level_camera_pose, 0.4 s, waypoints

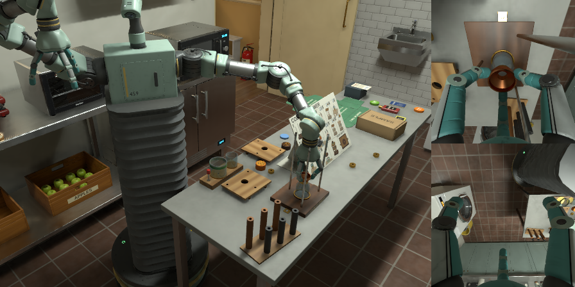R -478 395 1072, 0 100 0, 96 0 28, 142, tips 0 -82 147, 71 41 147, -71 41 147. L 361 878 1228, 0 100 1, 98 0 -22, 45, tips 0 29 146, 28 -16 146, -26 -15 146. Base. Camera 1001, 0 51 86, 100 1 0
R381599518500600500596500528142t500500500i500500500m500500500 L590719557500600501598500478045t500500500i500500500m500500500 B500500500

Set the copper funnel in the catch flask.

L590719557500600501598500478053t500505500i504498500m496498500
